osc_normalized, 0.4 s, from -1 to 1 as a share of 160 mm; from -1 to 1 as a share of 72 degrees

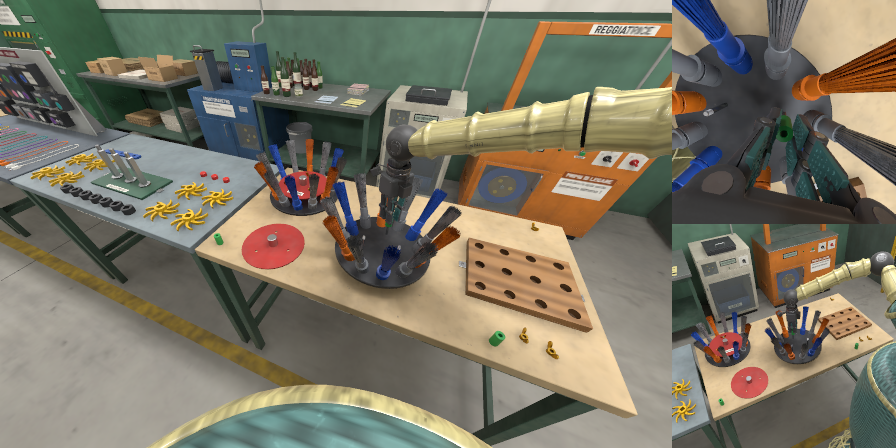R 749 28 138, 0 0 -100, 72 -69 0, 18. Base. Camera 131 23 627, 72 21 -67, 28 -96 0

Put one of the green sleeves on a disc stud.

[-0.001, 0.003, -0.234, 0.000, 0.000, 0.000, 0.99, 0.000, 0.000, 0.000]
